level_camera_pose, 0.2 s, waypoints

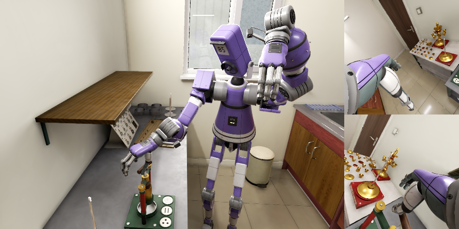R -145 514 658, -32 93 -20, -78 -38 -49, 59, tips 17 11 125, 24 85 125, 6 85 126, -10 41 66. L 269 163 586, 0 100 0, 39 0 92, 96, tips 15 12 123, 21 -106 124, 4 -106 125, -13 -107 122. Base. Camera 783, 0 38 93, 100 0 0
R464629414468593480422462451059t500500500i500500500m500500500r500500500 L567541397500600500539500592096t500500500i500500500m500500500r500500500 B500500500

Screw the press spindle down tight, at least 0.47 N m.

R461629415468593480422462450057t496502500
